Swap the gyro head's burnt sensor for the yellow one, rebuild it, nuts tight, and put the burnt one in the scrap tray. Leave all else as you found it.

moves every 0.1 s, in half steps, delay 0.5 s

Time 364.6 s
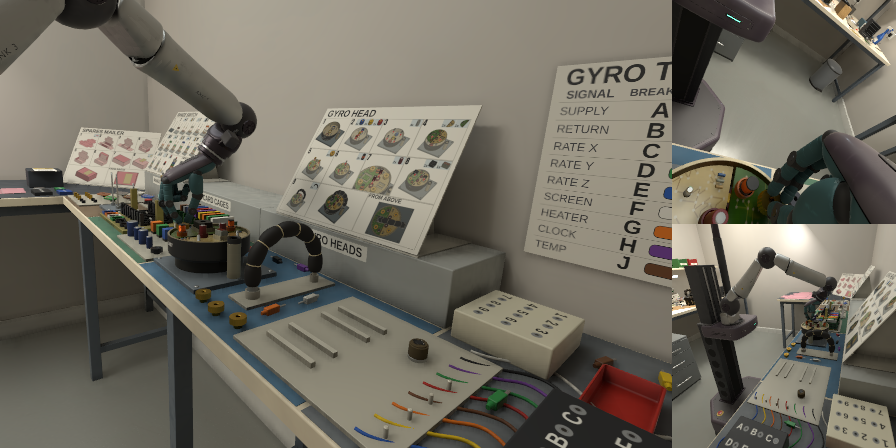C513 R423547445500600501404500472002t515538625i524554625m507556625r490540566l479539559e411459387

R502518494498642500500i501508502e422450446
R502518492498642500500t503501500i502510503m499501502e415458456
R502518492498624500500t505501499i502510503e423470472
R500518492498604500500t506502499i502511503
R502518492498586500500t505502499i502511503
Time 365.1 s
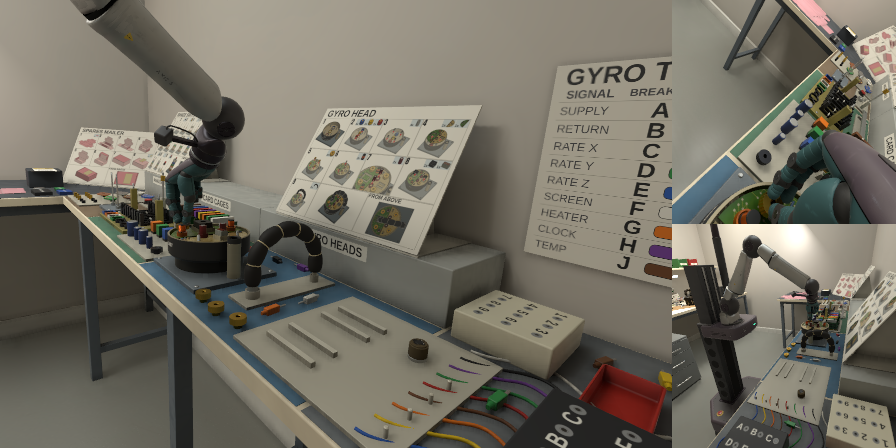C513 R423547445500600501427499568002t513537625i523551624m507556624r490540566l479539559e405446372

R502514492498574500500m500500502
R500486492498552500500t503503500i502510503
R500456492i500501501m500498502
R502452492t500502500i499494499
Rt498500500i499493498m500499499
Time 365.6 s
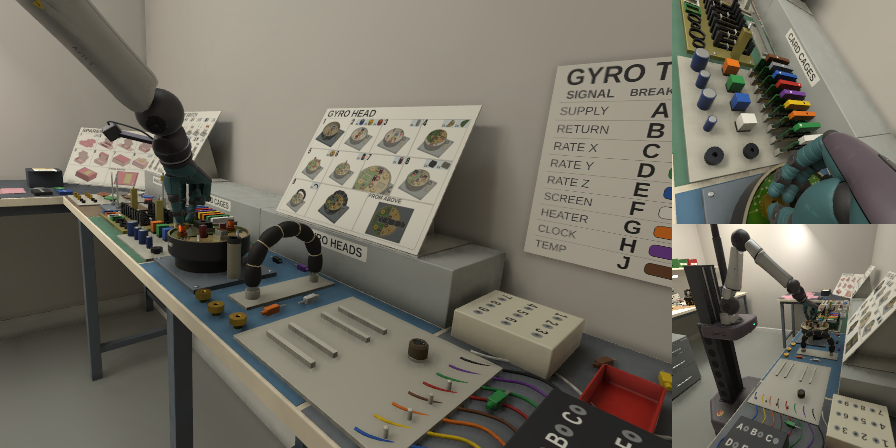C513 R423547445500600501510499600005t515536624i523554624m506558625r490540566l479539559e389437363

Rt497499500
hold
hold
R509486480500518500500t500493500i500506500m500506499
R521476461500536500500t500486500i500513500m500513499
